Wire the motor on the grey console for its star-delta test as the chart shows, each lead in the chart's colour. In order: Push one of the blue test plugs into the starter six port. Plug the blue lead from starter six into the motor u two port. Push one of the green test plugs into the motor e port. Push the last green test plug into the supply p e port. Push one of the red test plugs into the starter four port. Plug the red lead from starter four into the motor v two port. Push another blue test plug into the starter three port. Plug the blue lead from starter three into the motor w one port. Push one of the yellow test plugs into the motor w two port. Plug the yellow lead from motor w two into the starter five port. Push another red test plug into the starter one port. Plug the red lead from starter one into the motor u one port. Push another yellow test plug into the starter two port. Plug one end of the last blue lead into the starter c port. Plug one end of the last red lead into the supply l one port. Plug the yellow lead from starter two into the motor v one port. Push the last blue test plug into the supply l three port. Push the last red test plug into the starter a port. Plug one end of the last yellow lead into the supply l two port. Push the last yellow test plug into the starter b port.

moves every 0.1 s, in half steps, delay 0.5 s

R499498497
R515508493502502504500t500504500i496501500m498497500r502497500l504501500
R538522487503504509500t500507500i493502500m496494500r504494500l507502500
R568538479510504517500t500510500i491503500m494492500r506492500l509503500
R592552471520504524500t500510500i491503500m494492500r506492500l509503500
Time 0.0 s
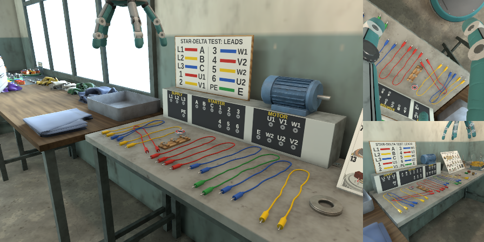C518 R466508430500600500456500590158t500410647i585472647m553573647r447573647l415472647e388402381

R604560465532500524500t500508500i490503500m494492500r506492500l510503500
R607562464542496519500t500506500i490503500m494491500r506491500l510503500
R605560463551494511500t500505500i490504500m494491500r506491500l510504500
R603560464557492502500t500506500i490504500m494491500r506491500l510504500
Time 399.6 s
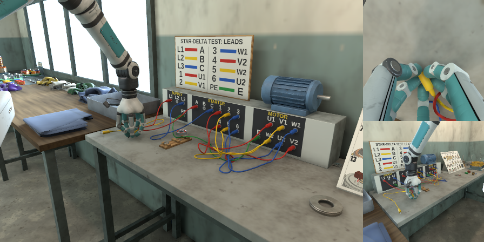C518 R448598504500600500587500550022t500482646i513496647m512515646r488515646l488496647e414463439

hold
R499498497m489489491
Rt500506497i480506487m488488490r511488491l520506487
Rt500513491i471509477m482480481r517480482l529509477
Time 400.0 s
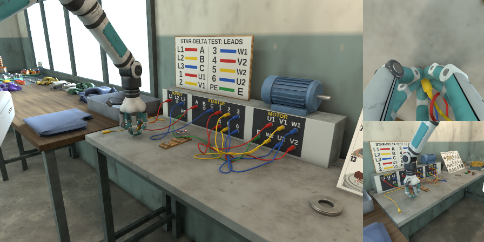C518 R451597506500600500587500550011t500489642i511497646m511510644r490510644l490497646e415465440

Rt500516489i467510472m480477477r519477478l533510472
R501484498m480477477r520477477l534510471
R504464501t500515489
R504452501
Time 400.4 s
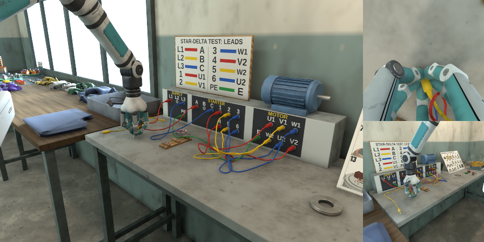C518 R451597506500600500587500550011t500490642i511497646m511510644r490510644l490497646e415465440

R504452501
R503468499
hold
R498496499
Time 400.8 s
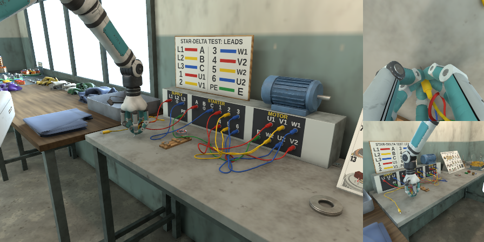C518 R451595506500600500587500550008t500491642i510497646m510509644r490509644l490497646e415464440

hold
hold
R502482501499492494500
R506460509499480487500
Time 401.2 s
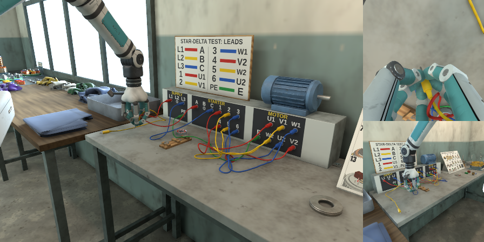C518 R452587506500600500587500550008t500491642i510497646m510509644r490509644l490497646e414460437

R509444516497458476500
R509438518493436464500
R510442521486422457500
R511452522483416454500
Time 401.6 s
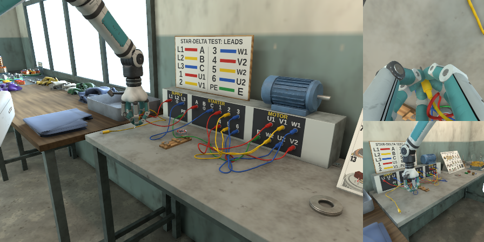C518 R452587507500600500586500551008t500491642i510497646m510509644r490509644l490497646e414460437

R515464527477416455500
R517470531474418456500
R519480532472420456500
R521488534469420457500
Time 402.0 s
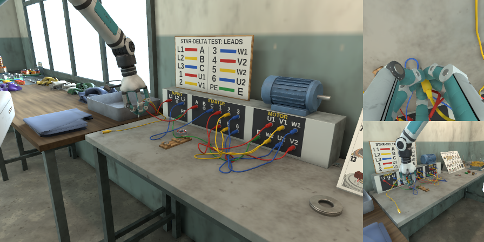C518 R455575511521598500560487579008t500491642i510497646m510509644r490509644l490497646e408455435

R521498534464420456500
R521504534463420455500
R522508535462422457500
R522512535459424457500
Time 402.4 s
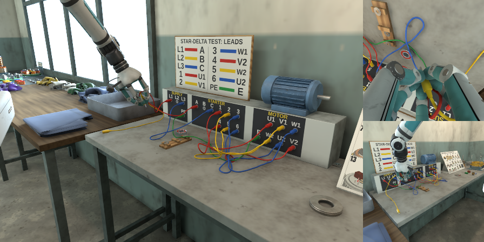C518 R460568518551586507496494600008t500491642i510497646m510509644r490509644l490497646e401452436

R525516534457424456500
R527516535457424456500
R530518538457426456500
R534518543458428455500
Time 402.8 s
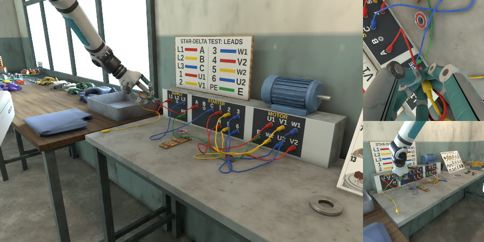C518 R465568526568570523443530577008t500491641i510497646m510509644r490509644l490497646e399455439

R544522549461430451500
R550524558463434451500
R549522556476456464500
R543516544491482484500
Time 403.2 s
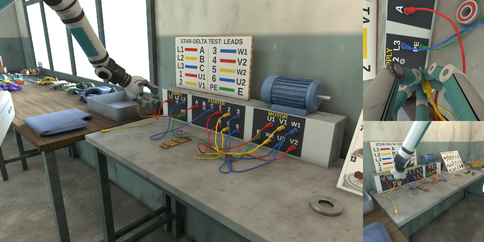C518 R470571535570558542430569521008t500491641i510497646m510509644r490509644l490497646e402460442

R528506526
R512500508
hold
hold
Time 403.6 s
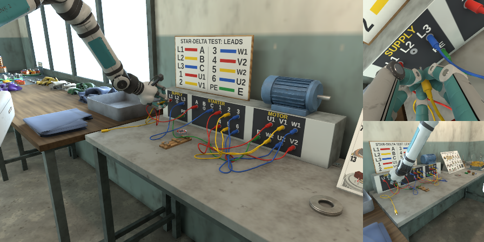C518 R480576548563549560461587469008t500491641i510497646m510509644r490509644l490497646e410470446

hold
R501498498
R504498501
R508498503
